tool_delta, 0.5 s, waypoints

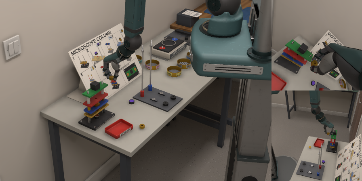R -107 1002 1731, 0 100 0, -74 0 67, 17, tips 15 29 124, 24 62 126, 6 62 125. Base. Camera 1220, 0 53 85, 100 0 0

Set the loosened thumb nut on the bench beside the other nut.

R435345605501500521485t501511497i499494498m500495498 B500500500
